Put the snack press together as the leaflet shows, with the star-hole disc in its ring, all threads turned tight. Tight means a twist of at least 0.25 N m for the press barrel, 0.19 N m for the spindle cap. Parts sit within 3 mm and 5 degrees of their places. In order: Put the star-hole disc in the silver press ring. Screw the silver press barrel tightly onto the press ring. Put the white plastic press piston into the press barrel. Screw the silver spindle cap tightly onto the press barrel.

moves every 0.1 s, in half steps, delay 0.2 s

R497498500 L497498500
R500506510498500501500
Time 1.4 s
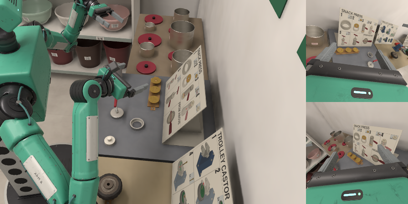C546 R493650426564529571570518431110e455701323 L465665543580530447453476415110e380729595

R503520525494498502495
R507536544491496504500
R512548562489496505496
R514556571487496506500
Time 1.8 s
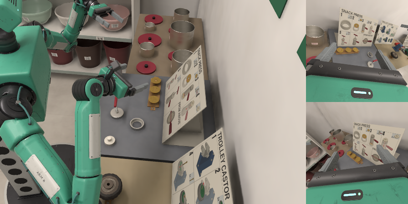C546 R494653430563532571570517431105e457702325 L465665543580530447453476415110e380729595

R512560575485496506496
R513560577485496506500
R513560577486494508496
R512562575486494508500
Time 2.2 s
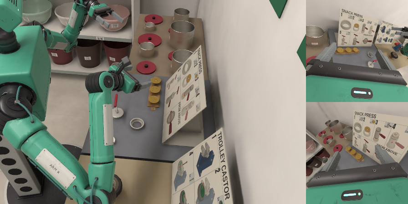C546 R498666446559543569571513431097e466705338 L465665543580530447453476415110e380729595

R513560574485496506497
R513560574485496506500
R512560575486494508496
R512560575486494508500
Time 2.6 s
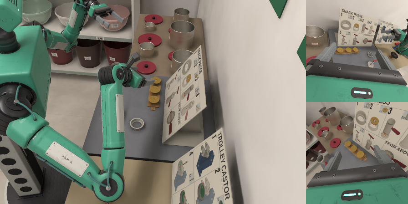C546 R502680463553554565573510432090e473708353 L465665543580530447453476415110e380729595

R513560574486496508496
R515560573486496508500
R515562573486494508496
R515560573486496505500
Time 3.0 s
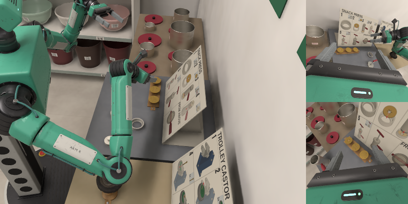C546 R506694480547564561575507434082e478711368 L465665543580530447453476415110e380729595

R512560572485496506496
R512558572486494508500
R513558574486494508497
R513558574486496508500
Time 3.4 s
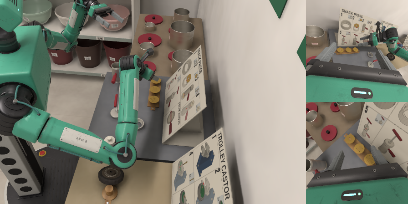C546 R510708496541573554577504437074e480712383 L465665543580530447453476415110e380729595

R514558571487496506496
R513556570487496506500
R513552567486496505500
R511542553491496504500
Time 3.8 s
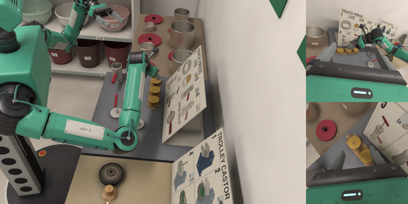C546 R514722512535581547579502439067e481711400 L465665543580530447453476415110e380729595

R507530537493498505500
R504516519497498502500
hold
R499498498
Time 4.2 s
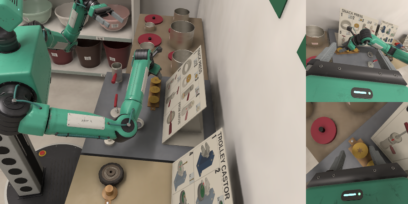C546 R517731523530586542581500441067e479709413 L465665543580530447453476415110e380729595

hold
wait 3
R498496497
R497496495
hold
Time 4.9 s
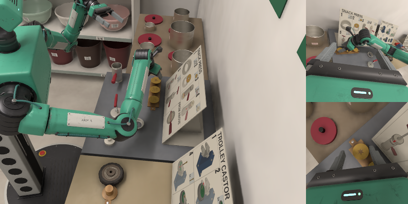C546 R517731524530585542581500441067e479709414 L465665543580530447453476415110e380729595

hold
R500500497
R506508498
R512518499
R512528499
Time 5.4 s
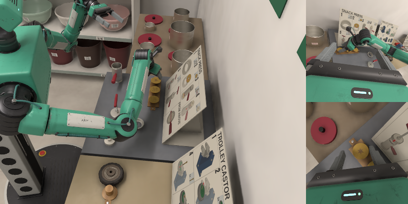C546 R517731523530585542581500441067e479709414 L465665543580530447453476415110e380729595

R509532499
R503524498
R499512498
R499504498
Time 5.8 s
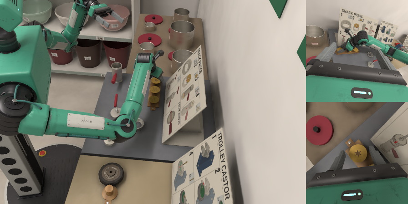C546 R520737523530586542581500441067e478711414 L465665543580530447453476415110e380729595

hold
hold
R499498498500500500497
R499498498500500500497
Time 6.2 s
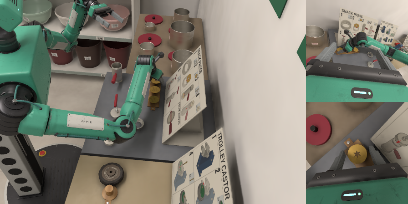C546 R520739524530585542581500441067e478712414 L465665543580530447453476415110e380729595

R498496497500500500497
hold
R499498498500500500497
R499498498
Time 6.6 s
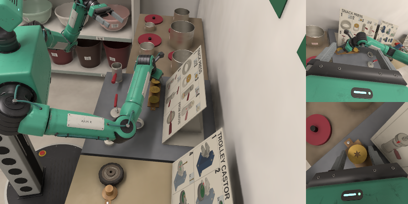C546 R520739524530586542581500441061e478712414 L465665543580530447453476415110e380729595

R499498498500500500497
hold
R498498497500500500497
hold
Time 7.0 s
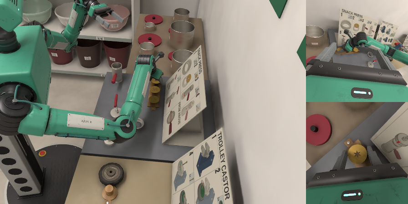C546 R520739524530586542581500441055e478712414 L465665543580530447453476415110e380729595

R499498498500500500497
hold
R499498498502500499497
R498498497502500499497
R498498497500500500497
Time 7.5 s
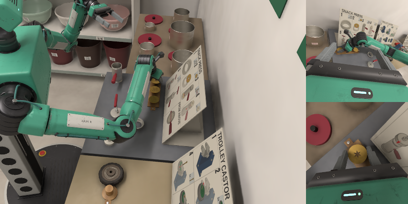C546 R520739524530586542581500441052e478712414 L465665543580530447453476415110e380729595

R499498498500500500497
R499498498499500498497
R499498498499500498497
R498494497500500500497 L498500497500498500500
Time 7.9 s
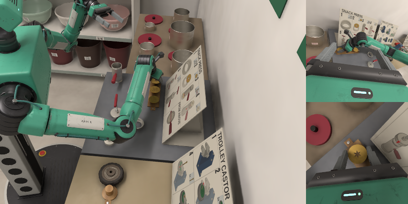C546 R520739524530586542581500441052e478712414 L465665543580530447453476415110e380729595

R498478497500500500497 L501510494499490508500
R497460490500500500497e504490499 L503520493494482516495
R487458460500502500497 L503526493492476520500
R477468426500504500497 L501530492492474523497
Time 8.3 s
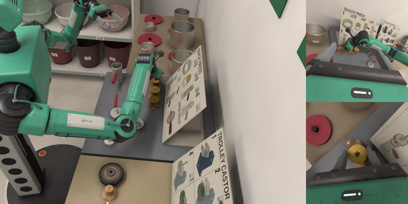C546 R520736523531586541581500441052e478711414 L465667543581533451458473413109e379728596

R470478406502504499497 L500528490493472525500
R469482402501504502497 L501530492491472526500
R468484403501504502497 L501530494491472526500
R468486403500504500497 L501532494493472525495
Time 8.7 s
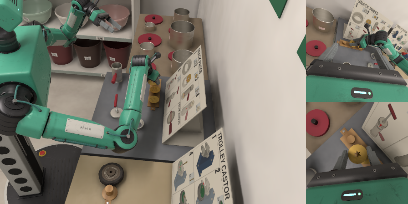C546 R514730508532585541579499439052e480712402 L466674542583544465482462409102e378723599

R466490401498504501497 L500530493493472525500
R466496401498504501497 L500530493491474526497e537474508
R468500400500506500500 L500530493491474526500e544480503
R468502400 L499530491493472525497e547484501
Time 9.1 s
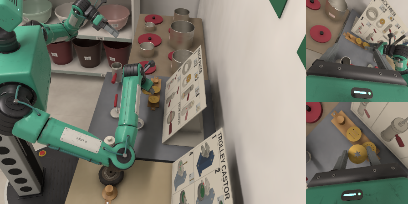C546 R507727488533585540578500437052e479715383 L467681541579558479509455411094e382715603

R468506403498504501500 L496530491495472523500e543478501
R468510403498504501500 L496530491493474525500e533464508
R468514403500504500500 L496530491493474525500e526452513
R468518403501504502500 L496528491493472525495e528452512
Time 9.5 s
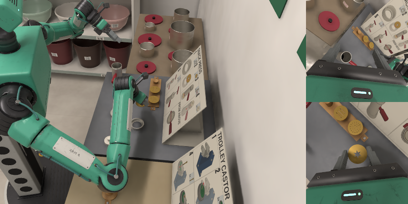C546 R499728467535585539575499434052e473717363 L467688539570571491535455418091e391711604

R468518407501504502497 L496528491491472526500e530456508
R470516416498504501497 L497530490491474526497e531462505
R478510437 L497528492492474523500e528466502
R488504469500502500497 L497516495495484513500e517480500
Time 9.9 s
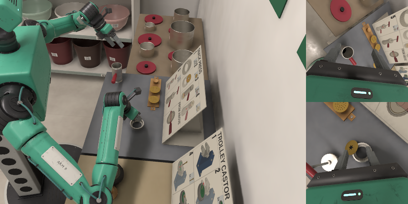C546 R492732447535585538573500432046e462717342 L466695537556583499560459431083e397700606

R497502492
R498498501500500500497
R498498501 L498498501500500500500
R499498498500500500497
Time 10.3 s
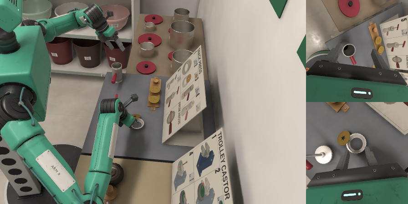C546 R490733441536585538572500431040e456715334 L466699537548588502569463438083e400696606

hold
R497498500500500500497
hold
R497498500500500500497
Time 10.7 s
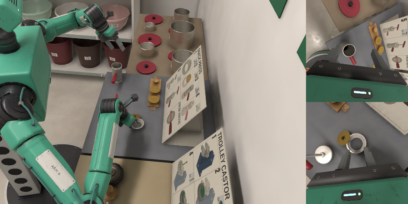C546 R490733441536586538572500431034e456715334 L466699537548588502569463438083e400696606

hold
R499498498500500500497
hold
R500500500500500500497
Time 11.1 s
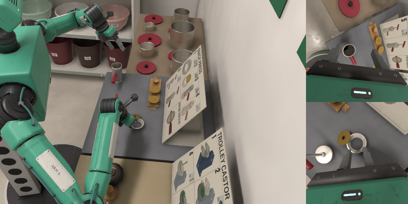C546 R490733441535586538573500431028e457715334 L466699537548588502569463438083e400696606

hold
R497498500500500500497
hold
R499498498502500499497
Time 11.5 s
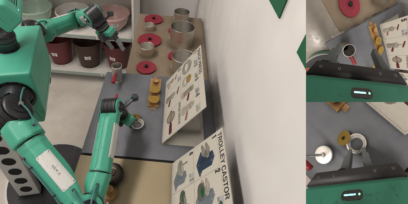C546 R490733441535586537573500431022e457715334 L466699537548588502569463438083e400696606

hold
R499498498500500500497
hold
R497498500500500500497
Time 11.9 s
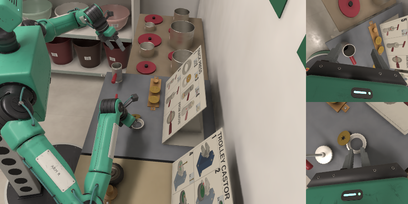C546 R490733441536585538573500431016e456715333 L466699537548588502569463438083e400696606

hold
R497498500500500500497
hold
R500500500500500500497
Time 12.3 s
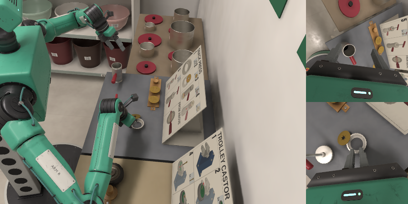C546 R490733441535586538572500431010e456715334 L466699537548588502569463438083e400696606

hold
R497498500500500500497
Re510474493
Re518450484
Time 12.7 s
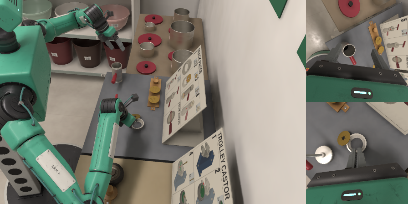C546 R490733441535586538572500431000e457715334 L466699537548588502569463438083e400696606

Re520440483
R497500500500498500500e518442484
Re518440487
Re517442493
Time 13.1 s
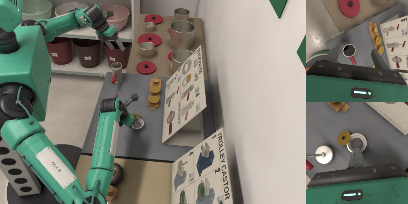C546 R490733441535586538572500431000e460707331 L466699537548588502569463438083e400696606

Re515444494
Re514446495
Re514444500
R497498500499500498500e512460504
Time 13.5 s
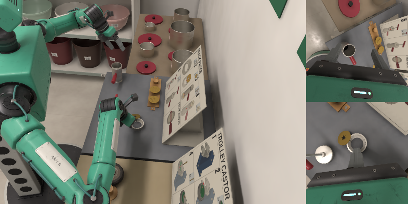C546 R490733441535585538572500431000e463694329 L466699537548588502569463438083e400696606

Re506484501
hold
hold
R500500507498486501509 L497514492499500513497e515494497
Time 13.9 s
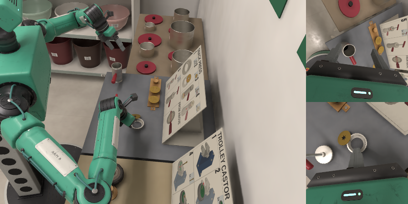C546 R490733441536585538572500431000e465686329 L466699537548588502569463438083e400696606

R500502517494474502518 L496530488499498526493e525484497
R501502522494468502500 L497540485497498534500e533478491
R500502524494464502511 L494542485498498538497e533474494
R499502523494464502500 L491540484498498538500e533470494
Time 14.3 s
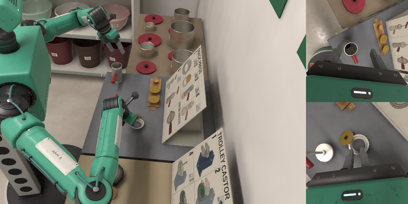C546 R490734443530587539581499441018e466685330 L466703535537593502574472439076e403694606

R499500523494464502510 L493538483498498536497e531472495
R499500523492464503500 L494532485498498531500e530478491
R501502522492464503510 L494526487497498527500e526484489
R501502522494464502500 L495514493499500516500e514492495
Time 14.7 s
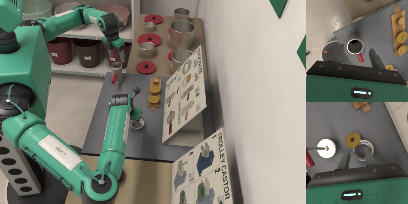C546 R491734449518589542594498465039e470683334 L465713532510600501580493440070e410688604

R499502523494464502510
R498500521494464502500
R500500520494464502507
R501500519494468502500
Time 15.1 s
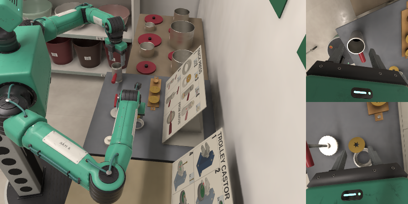C546 R491735454504592540600499492059e474682340 L464715531500600500581500441070e413685603

R500500514496474501500
R499500508497486500500
hold
hold
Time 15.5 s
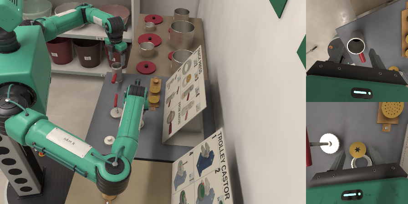C546 R492735457495593536599500514066e478682347 L464715531500600500580500441070e413685603

hold
hold
hold
L496498498
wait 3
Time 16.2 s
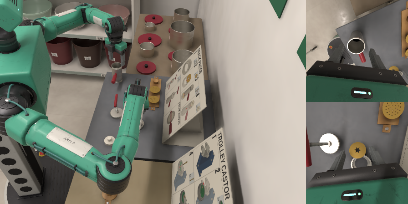C546 R492735458495593536599500514066e479682348 L464715531500600500580500441070e413685603

R498508504
R496518508
R496526508
R498528504
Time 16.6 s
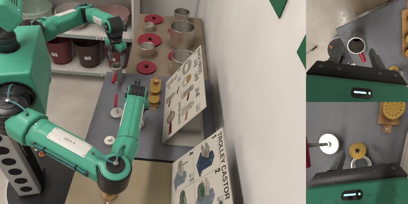C546 R492737458495593536599500514066e479682348 L464715531500600500580500441070e413685603

R498520501 L499498498
R500510500
R499504498
hold
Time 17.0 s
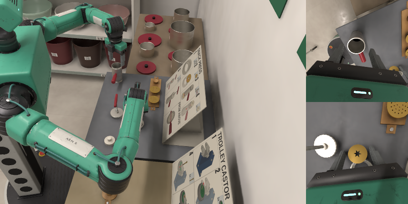C546 R492742459495593536599500514066e479685350 L464715530500600500580500441070e413685603

hold
R497498500500500500497
R497498500500500500497
R499498498500500500497
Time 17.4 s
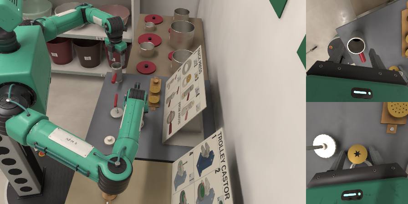C546 R492742459495593536599500514066e479685349 L464715531500600500580500441070e413685603

R499498498500500500497
R499498498500500500497
R500498500500500500497
R500498500500500500497
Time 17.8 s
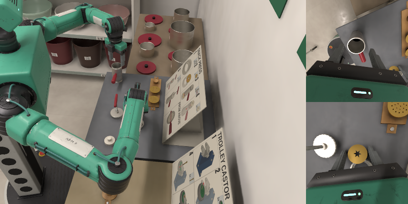C546 R492742459495593536599500514058e479685349 L464715531500600500580500441070e413685603

R497498500500500500497
R497498500502500499497
R497498500502500499497
R499498498500500500497
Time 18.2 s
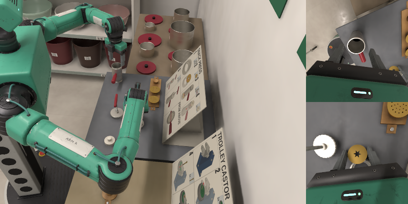C546 R492742459495593536599500514053e479685350 L464715531500600500580500441070e413685603

hold
R499498498500500500497
R497498500500500500497
R497498500500500500497
R499498498500500500497
R499498498500500500497
R499496498500500500497
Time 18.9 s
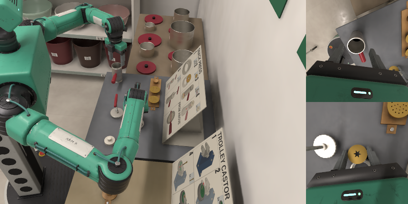C546 R492742459495593536599500514052e479685350 L464715531500600500580500441070e413685603

R499482496503500500497
R501466487507500500497
R505468472518502502497
R509480457531502505497
R511486446536502506497
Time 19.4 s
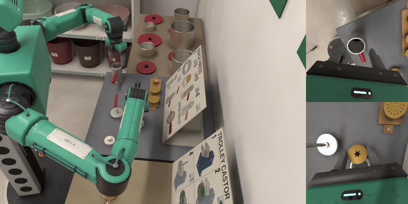C546 R492738458495592540599500514052e478684347 L464715531500600500580500441070e413685603

R511486446536504506497e437514415
R509488457533502506497
R507488468525502504497
R503494480514502502497
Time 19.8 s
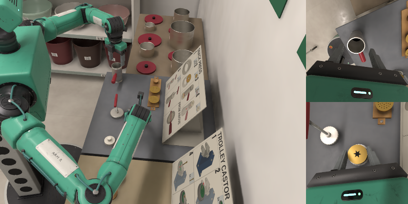C546 R494735447493578562599500511052e466687329 L464715530500600500580500441070e413686603

R500496493506500501497
hold
hold
hold
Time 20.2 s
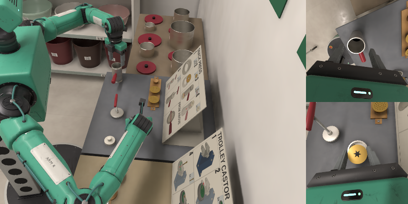C546 R495734443492572569599500511052e459689323 L464715530500600500581500441070e413686603

hold
R497500502
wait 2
R497498500
hold
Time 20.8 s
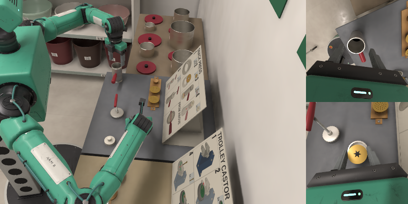C546 R495734444492572569599500511052e459689323 L464715530500600500580500441070e413686603

R497498500
R496500505 L497506500e498496501
R496502515 L494518499e493488505
R497506520 L493530500e489490508
R496508518 L494540499
R496510512 L497536500
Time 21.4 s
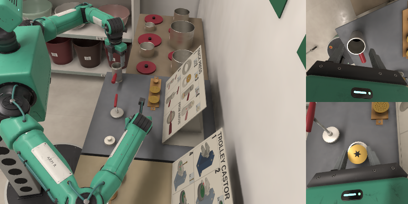C546 R495734445492572569599500511052e460689324 L464717530500600500580500441070e412684604

R497510507 L497522500
R498508501 L497510500
R499506498
R499502498500500500497
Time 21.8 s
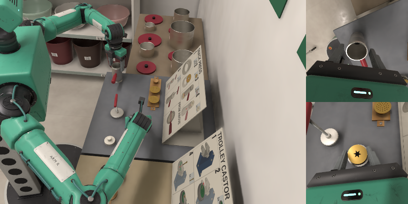C546 R494737448492572569599500511052e462691326 L463725530500600500580500441070e410686605

R497500500500500500497
R497498500500500500512 L499498498500498500460
L499498498500498500460
L497498500500500500460
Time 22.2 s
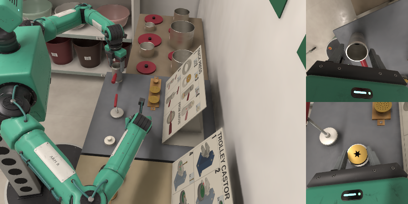C546 R494738448492572569599500511052e462692326 L463725530500600500580500441070e410686605

L497498500500502500490
L497498500500500500490
L498498501500500500490
hold
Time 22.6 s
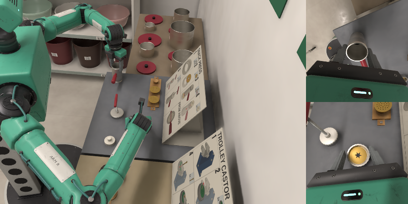C546 R494738448492572569599500511064e462692326 L463725530500600500581500441054e410686605

L499498498
hold
hold
hold
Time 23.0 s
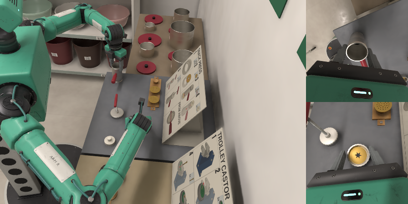C546 R494738448492572569599500511064e462692326 L463725530500600500581500441054e410686605

R501488487503500500500 L497480500
R503478473508500501508 L501460494
R503488459520500503500 L515448472500508500500e543480481
R503506446531500505512 L530446449500518500500e566462472
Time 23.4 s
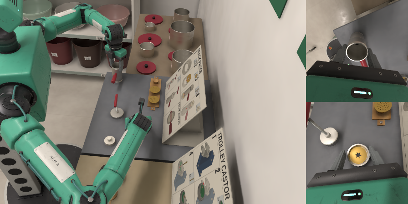C546 R495737447492571570599500511064e461691325 L463724530500600500581500441054e411686604

R506514439536500506500 L540450432500522500500e580446460
R508514443536500506504 L544452427500522500500e579444456
R507510451532500504500 L544454427499524498500e576440448
R502508464524500503500 L542456428499526498500e569446446
